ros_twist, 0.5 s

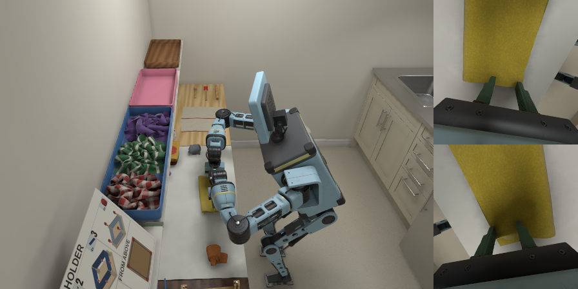R 445 -92 26, -2 1 -100, 100 -6 -2, 43. L 433 110 36, 0 0 -100, -100 -7 0, 43. Base. Camera 518 1239 1348, -5 -78 -62, -100 5 2

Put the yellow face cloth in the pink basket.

right_twist: {linear: {x: 0.000, y: 0.000, z: 0.000}, angular: {x: 0.00, y: 0.00, z: 0.00}}
right_gripper: {position: 0.043}
left_twist: {linear: {x: -0.001, y: -0.001, z: -0.017}, angular: {x: 0.00, y: 0.00, z: 0.00}}
left_gripper: {position: 0.043}
cmd_vel: {linear: {x: 0.000, y: 0.000}, angular: {z: 0.000}}
